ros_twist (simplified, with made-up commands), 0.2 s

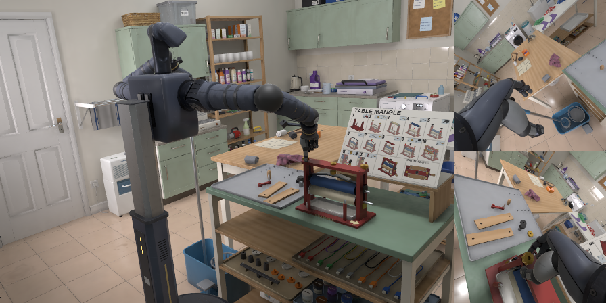R 436 -433 234, -1 -1 -100, 78 62 -1, 21, tips 16 21 125, 15 72 125, 6 43 74, -10 40 66, -21 39 59. L 410 345 512, 0 1 -100, -100 0 0, 75, tips 15 -2 125, 24 -92 125, 6 -92 126, -10 -40 66, -21 -40 59. Base. Camera -815 -1355 701, 63 73 -26, 74 -67 -8

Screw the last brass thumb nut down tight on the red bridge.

right_twist: {linear: {x: 0.001, y: 0.002, z: 0.001}, angular: {x: 0.00, y: 0.00, z: 1.58}}
right_gripper: {position: 0.021}
right_thumb: {thumb_x: 0.000, thumb_y: 0.000, thumb_z: 0.000}
right_index: {index_x: 0.000, index_y: 0.000, index_z: 0.000}
right_middle: {middle_x: 0.000, middle_y: 0.000, middle_z: 0.000}
right_ring: {ring_x: 0.000, ring_y: 0.000, ring_z: 0.000}
right_little: {little_x: 0.000, little_y: 0.000, little_z: 0.000}
left_twist: {linear: {x: 0.000, y: 0.000, z: 0.000}, angular: {x: 0.00, y: 0.00, z: 0.00}}
left_gripper: {position: 0.075}
left_thumb: {thumb_x: 0.000, thumb_y: 0.000, thumb_z: 0.000}
left_index: {index_x: 0.000, index_y: 0.000, index_z: 0.000}
left_middle: {middle_x: 0.000, middle_y: 0.000, middle_z: 0.000}
left_ring: {ring_x: 0.000, ring_y: 0.000, ring_z: 0.000}
left_little: {little_x: 0.000, little_y: 0.000, little_z: 0.000}
cmd_vel: {linear: {x: 0.000, y: 0.000}, angular: {z: 0.00}}
